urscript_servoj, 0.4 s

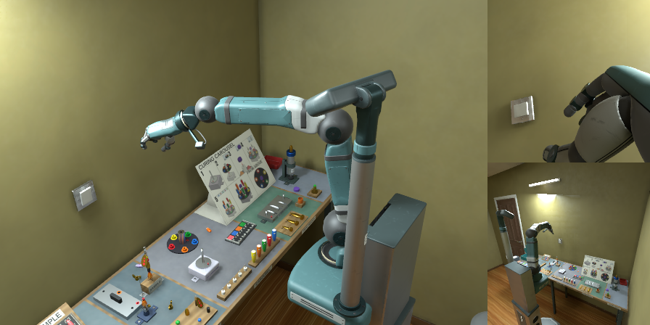R joints -24 1 91 26 -34, 597 233 622, 56 -11 -82, 59 75 30, 27, tips 15 18 124, 16 76 125, 6 44 74. Torso joints 718. Base. Camera -435 1063 1317, 54 -67 -51, -79 -61 -4
servoj([-0.4189, 0.0096, 1.5938, 0.4593, -0.5851])
rq_move(183)
set_thumb([0.015, 0.018, 0.124])
set_index([0.016, 0.076, 0.125])
set_middle([0.006, 0.044, 0.074])
set_torso([0.718])
set_base([0.000, 0.000, 0.0000])

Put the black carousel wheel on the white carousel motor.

servoj([-0.3175, 0.1106, 1.6737, 0.3365, -0.6650])
rq_move(182)
set_thumb([0.015, 0.017, 0.124])
set_middle([0.006, 0.044, 0.075])
